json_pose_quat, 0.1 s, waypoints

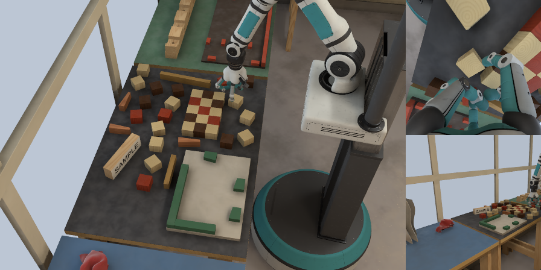R 466 -97 71, 0 0 -100, 96 -27 0, 39, tips 0 28 100, 39 -13 147, 16 22 109, -16 22 109, -39 -13 146. Base. Camera 220 1347 1467, 17 -63 -76, -97 -25 -1
{"arm": {"position": [0.466, -0.097, 0.071], "rotation": [0.001, -0.796, -0.605, 0.002], "gripper": 0.039, "thumb": [0.000, 0.028, 0.100], "index": [0.039, -0.013, 0.147], "middle": [0.016, 0.022, 0.109], "ring": [-0.016, 0.022, 0.109], "little": [-0.039, -0.013, 0.146]}, "base": [0.000, 0.000, 0.000]}

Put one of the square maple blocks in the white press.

{"arm": {"position": [0.466, -0.098, 0.044], "rotation": [0.001, -0.795, -0.607, 0.002], "gripper": 0.038, "ring": [-0.015, 0.021, 0.108]}}
